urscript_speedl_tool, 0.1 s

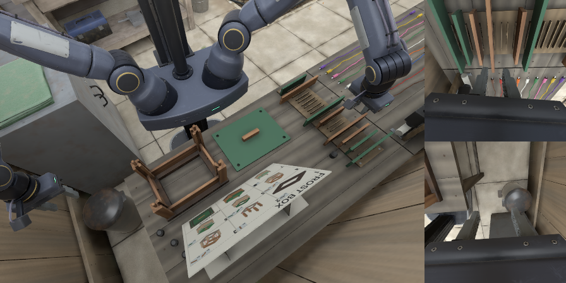R -494 576 122, 0 100 0, -84 0 -54, 56. L 463 606 429, 28 95 16, -44 -2 90, 24. Base. Camera 777, -8 88 46, 100 9 0

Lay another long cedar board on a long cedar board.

speedl(in_tool([0.000, 0.000, 0.000, 0.00, 0.00, 0.00]), a=5) # right
rq_move(124) # right
speedl(in_tool([-0.068, -0.021, 0.143, -0.08, -0.01, -0.30]), a=5) # left
rq_move(198) # left
set_base([0.000, 0.000, 0.00])
